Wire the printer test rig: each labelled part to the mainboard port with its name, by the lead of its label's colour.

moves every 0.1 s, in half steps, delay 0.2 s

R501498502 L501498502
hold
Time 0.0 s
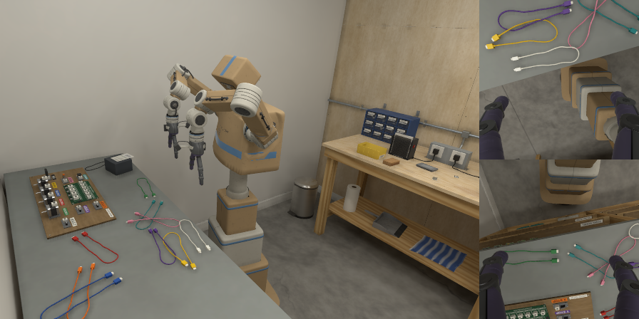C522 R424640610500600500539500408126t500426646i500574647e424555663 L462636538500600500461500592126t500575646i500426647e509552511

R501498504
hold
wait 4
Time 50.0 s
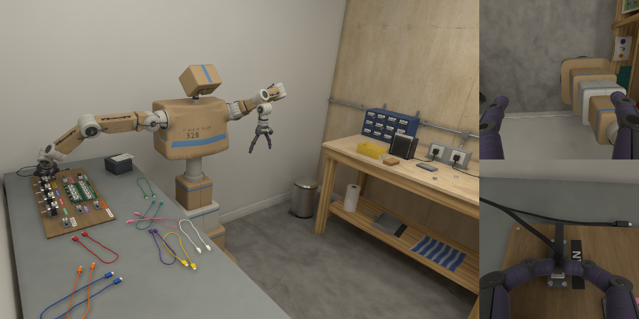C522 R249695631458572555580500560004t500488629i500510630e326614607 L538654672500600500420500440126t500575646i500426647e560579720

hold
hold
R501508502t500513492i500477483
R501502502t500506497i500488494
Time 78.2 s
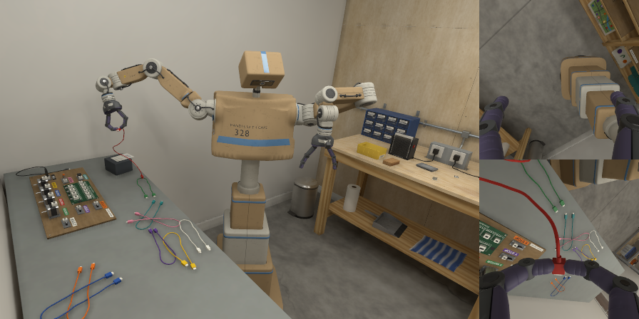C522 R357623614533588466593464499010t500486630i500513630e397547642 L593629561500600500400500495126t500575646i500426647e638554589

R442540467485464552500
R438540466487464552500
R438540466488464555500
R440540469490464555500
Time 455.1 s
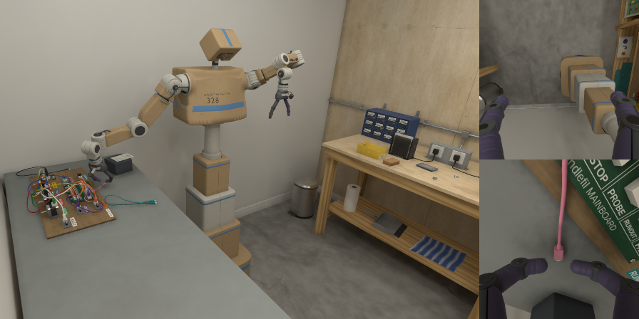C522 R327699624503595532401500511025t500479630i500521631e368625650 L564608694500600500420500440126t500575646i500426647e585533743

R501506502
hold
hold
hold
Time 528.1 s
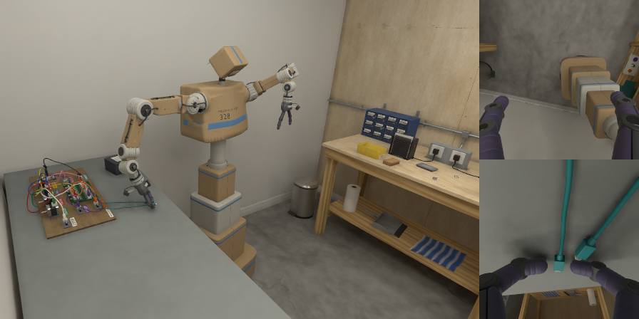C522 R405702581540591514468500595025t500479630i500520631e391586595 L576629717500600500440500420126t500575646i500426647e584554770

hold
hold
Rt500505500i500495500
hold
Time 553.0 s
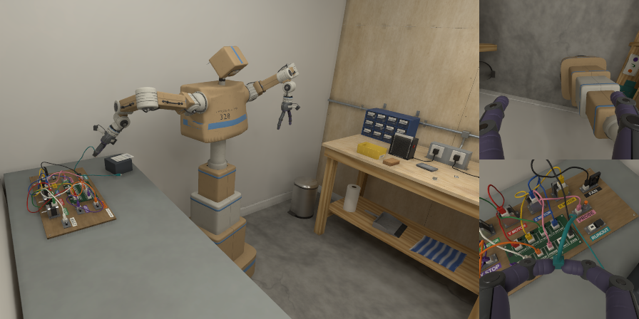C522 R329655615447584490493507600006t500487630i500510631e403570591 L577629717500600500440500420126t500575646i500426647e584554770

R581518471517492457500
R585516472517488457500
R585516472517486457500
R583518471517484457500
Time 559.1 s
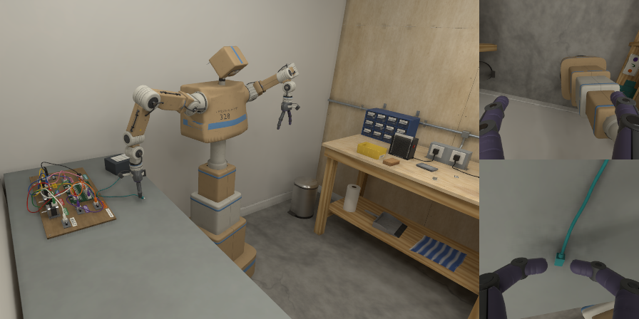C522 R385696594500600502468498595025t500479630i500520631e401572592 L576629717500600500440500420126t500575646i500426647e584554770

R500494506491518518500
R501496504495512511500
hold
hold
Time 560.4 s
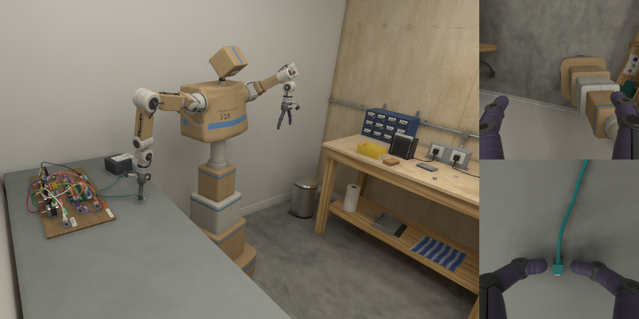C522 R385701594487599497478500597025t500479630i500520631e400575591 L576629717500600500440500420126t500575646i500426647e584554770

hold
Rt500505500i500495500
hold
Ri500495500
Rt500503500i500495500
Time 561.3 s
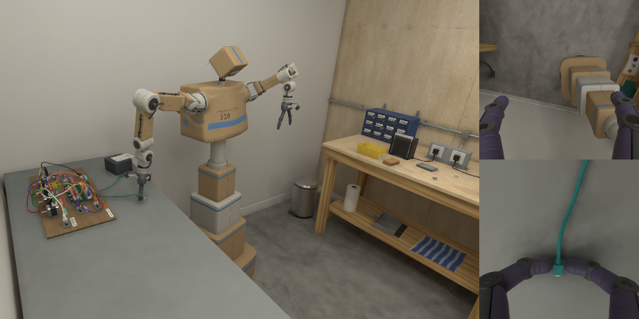C522 R385701594487599497478500597011t500485631i500513631e400576591 L576629717500600500440500420126t500575646i500426647e584554770

Rt500508494i500486491
Rt500513490i500478484
Rt500515490i500477483
Rt500516490i500476483
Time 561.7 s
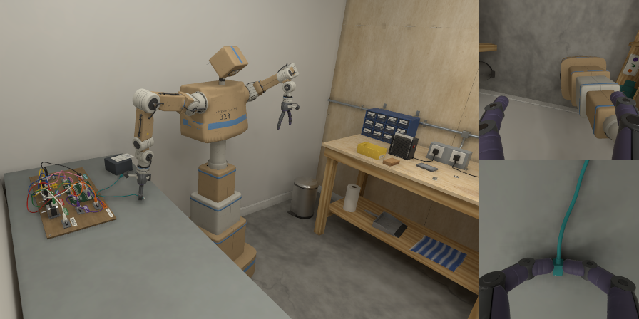C522 R385701594487599497478500597007t500487629i500510630e400576591 L576629717500600500440500420126t500575646i500426647e584554770

hold
hold
Ri500475482
R500496502
R500486502
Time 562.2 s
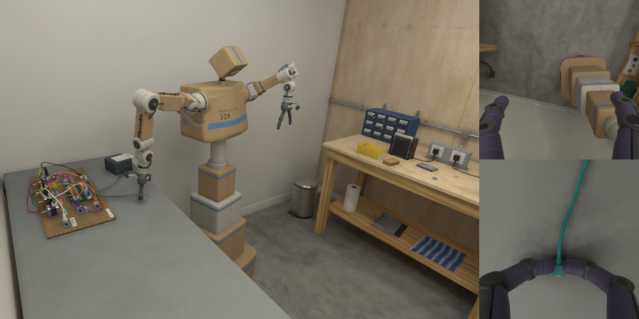C522 R385701594487599497478500597006t500488630i500511630e400576591 L576629717500600500440500420126t500575646i500426647e584554770

R499474504
R496460509503500503500
R492450515508500510500
R485452525516502520500
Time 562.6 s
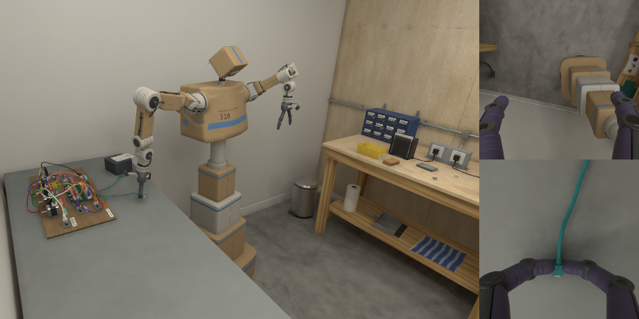C522 R385697595486599498478499597006t500487630i500510630e402571591 L576629717500600500440500420126t500575646i500426647e584554770

R480456532522502528500
R474458537525504533500
R471450540528504538500
R471442542528506538500
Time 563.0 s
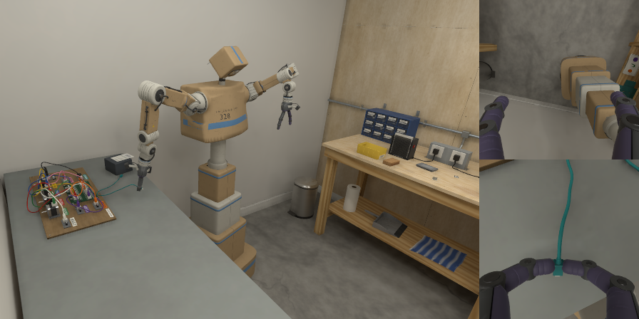C522 R381688601469594511481482597006t500487630i500510630e409565590 L577629717500600500440500420126t500575646i500426647e584554770

R473432541528508538500
R475424541528510538500
R476416539528512538500
R481410536526516537500e554490491
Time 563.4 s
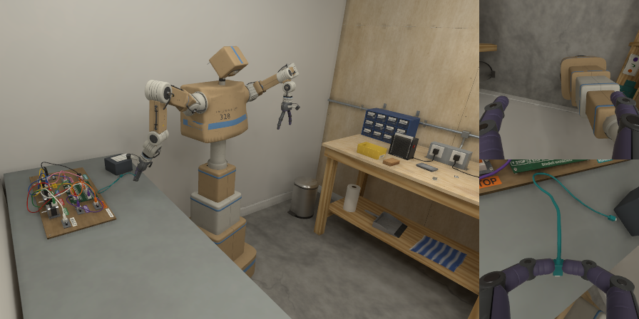C522 R375674609447579531494460592006t500487630i500510630e417563588 L576629717500600500440500420126t500575646i500426647e584554770

R485404535524520537500e557488494
R490394533524524537500
R493390529520526536500
R498384526518526533500e529474509
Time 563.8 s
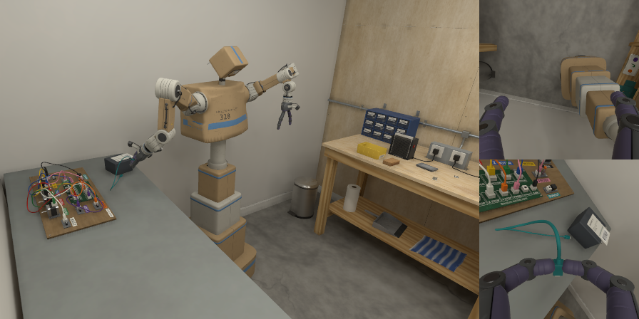C522 R371654616434556550518447583006t500487630i500510630e427560587 L577629717500600500440500420126t500575646i500426647e584554770

R501382523515526531500e502470515
R505382520512524526500e490462522
R510382517509522523500e506458526
R509398515506518518500
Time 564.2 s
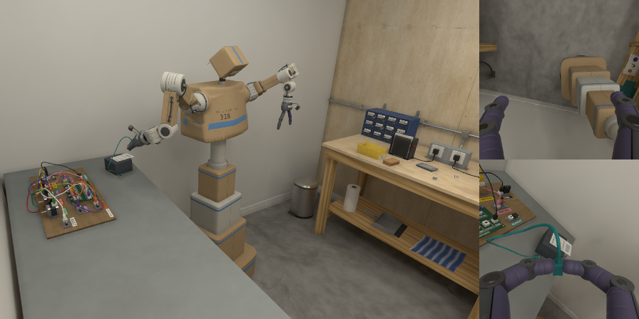C522 R371629621435536567544446572006t500487630i500510630e429552591 L576629717500600500440500420126t500575646i500426647e584554770

R503424511505510514500
R484476500507492506500
R463526491509476498500
R451562482508464492500
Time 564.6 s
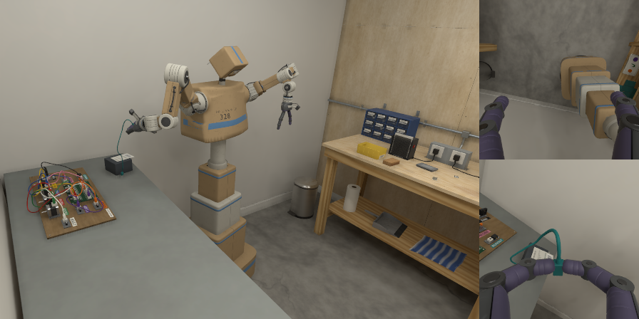C522 R372614622435527571552448567006t500487630i500510630e433547594 L577629717500600500440500420126t500575646i500426647e584554770

R452578478507456487500
R467568473510452486500
R481550469514450487500
R492534465515450487500
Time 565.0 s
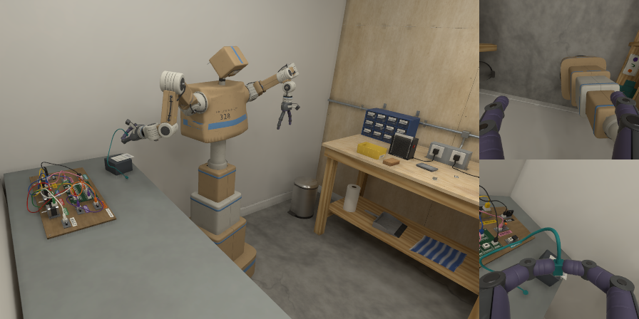C522 R362628617419528552527440575006t500487630i500510630e429556589 L576629717500600500440500420126t500575646i500426647e584554770

R496526466517454490500
R497514479510472492500
R498504493503488497500
hold
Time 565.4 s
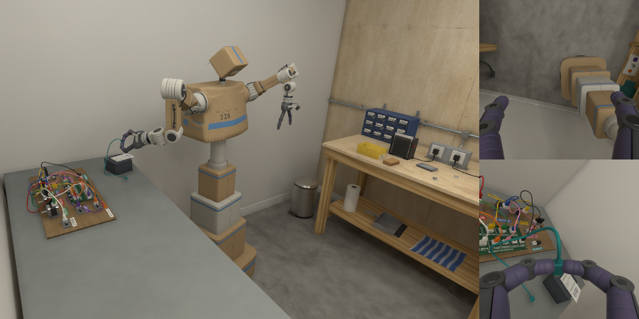C522 R361634609409529529501431572006t500487630i500510630e431561586 L577629717500600500440500420126t500575646i500426647e584554770

hold
R499496504500500500500
hold
R487502495500492498500
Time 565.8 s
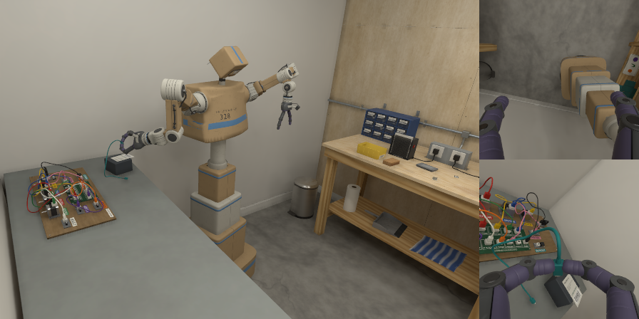C522 R361634609409530528500431572006t500487630i500510630e431561586 L576629717500600500440500420126t500575646i500426647e584554770

R462514480500476494500
R432520469498466491500e471514499
R407518469494462492500e456514502
R390512471487462495500e443516504
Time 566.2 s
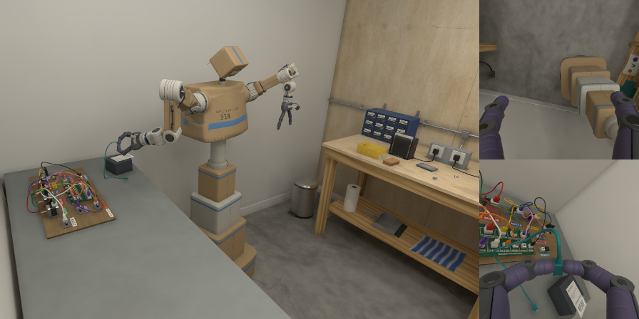C522 R354637605407533516488431571006t500487630i500510630e427562586 L577629717500600500440500420126t500575646i500426647e584554770

R386510476480462497500e439524505
R389518483471464499500e431540505
R396532495462470497500
R405550509452476492500
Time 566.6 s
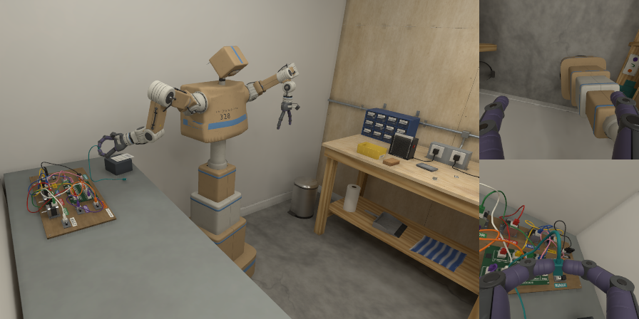C522 R331641598407535488468441574006t500487630i500510630e414568587 L576629717500600500440500420126t500575646i500426647e584554770

R416564522449480489500t500515490i500475480
R427576537450482487500
R436588550452484486500
R450594553458484487500
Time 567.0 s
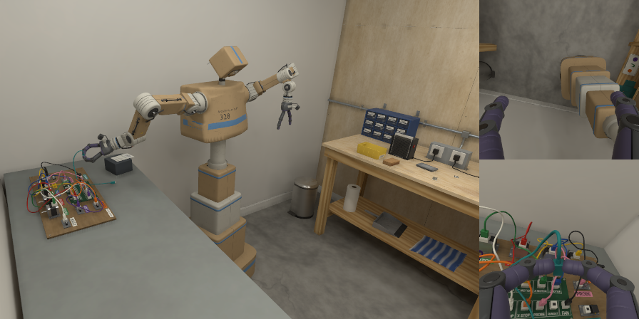C522 R313654600413532463454470584006t500487630i500510630e396587592 L576629717500600500440500420126t500575646i500426647e584554770

R460596554464484489500
R471594549473486493500
R486584533483490496500
R497570520490494498500
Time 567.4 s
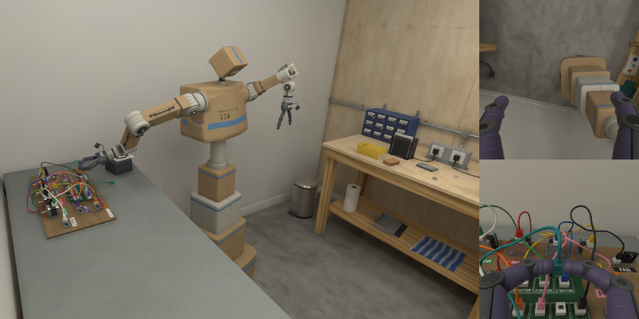C522 R304674610420527447444495582006t500487630i500510630e383610607 L576629717500600500440500420126t500575646i500426647e584554770

R500548510
R501524504
R501508502
hold
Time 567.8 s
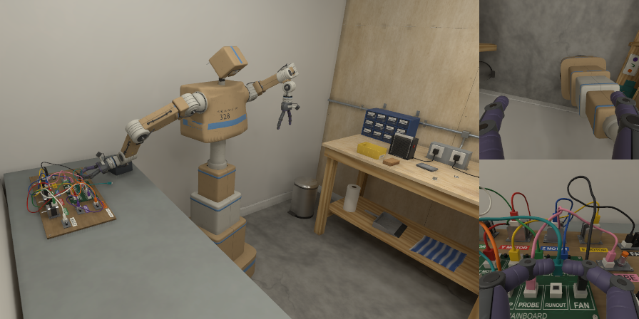C522 R304685612421525443441499581006t500487630i500510630e381620615 L576629717500600500440500420126t500575646i500426647e584554770

hold
R500510502503500497500
R500522500504502493500
R500522500
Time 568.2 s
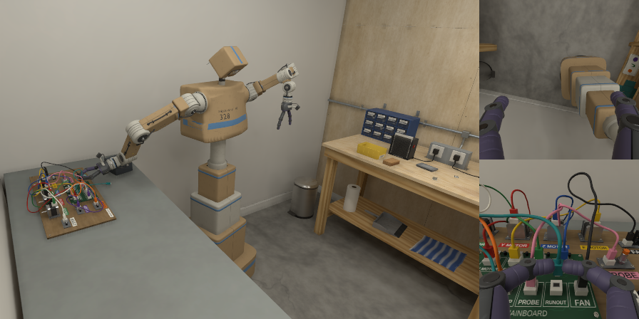C522 R304686612422526444441499581006t500487630i500510630e381620615 L576629717500600500440500420126t500575646i500426647e584554770

R500512502
R499504504
R499502504
R500502502
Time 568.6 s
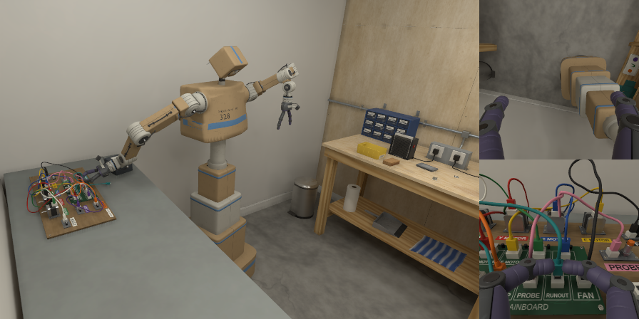C522 R304690612422529444442500581006t500487630i500510630e382622615 L576629717500600500440500420126t500575646i500426647e584554770

R500504502
R500504502
R498504501502500499500
R498506501503500497500
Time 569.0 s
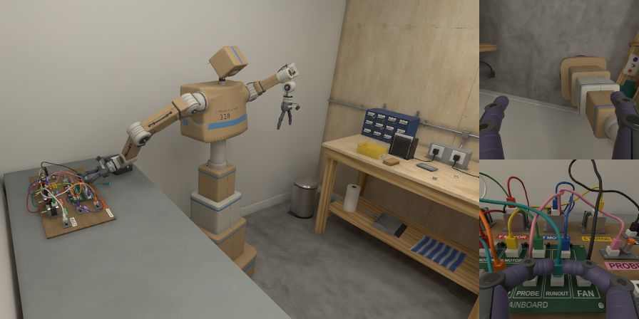C522 R304690612422528444442500581006t500487630i500510630e382623616 L577629717500600500440500420126t500575646i500426647e584554770

R498506500503502495500
R498506500503502495500
R496506499504500493500
R496508499504500493500
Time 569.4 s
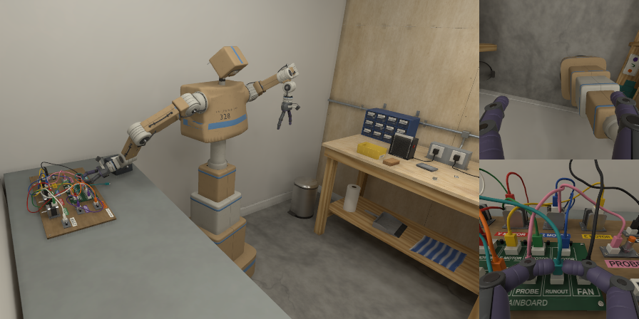C522 R304691612423532445442499582006t500488629i500510630e383622615 L577629717500600500440500420126t500575646i500426647e584554770

R496510499504502493500
R496510499504502493500
R494512499504502493500
R495512497503500495500
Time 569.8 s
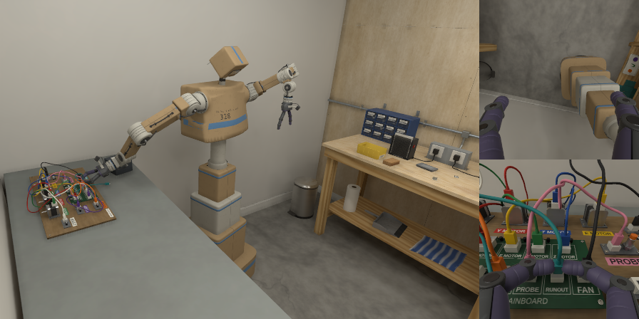C522 R304692612424537446442500581006t500488629i500510630e383622613 L577629718500600500440500420126t500575646i500426647e584554770

R495514497503500495500
R495516497503502495500
R495518497503502495500t500515490i500476483
hold
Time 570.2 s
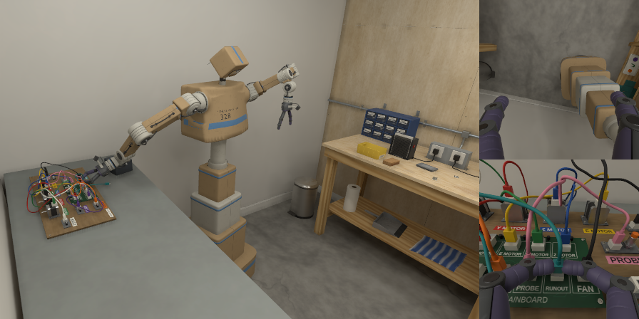C522 R304692612425540447442499581006t500488629i500510630e384621612 L577629718500600500440500420126t500575646i500426647e584554770

hold
hold
hold
hold
hold
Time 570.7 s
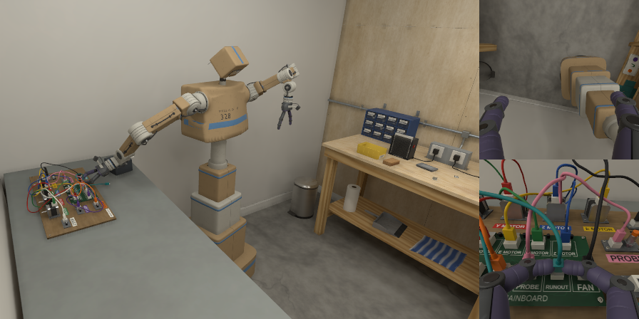C522 R304693612426541447442499581006t500487629i500510630e384621612 L577629718500600500440500420126t500575646i500426647e584554769

R495512497
R494504499497502503500
R494494499494502507500
R496482499491500510500
R496474499491500510500
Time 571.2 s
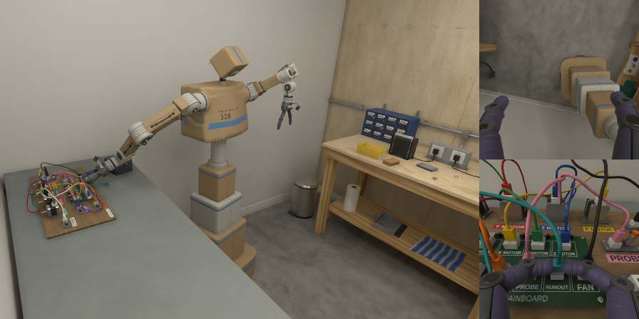C522 R304692612425539447442499582006t500487629i500510630e383621612 L577629717500600500440500420126t500575646i500426647e584554770

R498472500491500510500
R501472502493500511500
R503480503
R501492502497500503500
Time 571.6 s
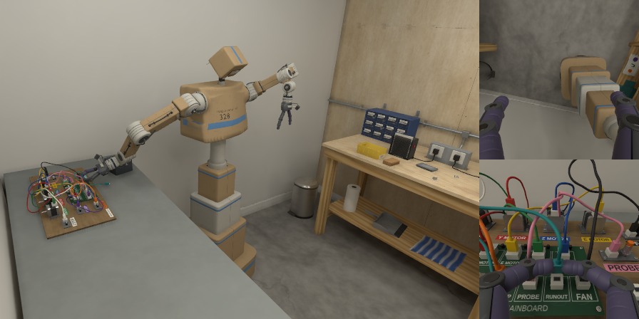C522 R303687612422530445442500582006t500487629i500510630e382620613 L576629717500600500440500420126t500575646i500426647e584554770

hold
Rt500517489i500475482
R500498502500500498500
R501502502506500493500
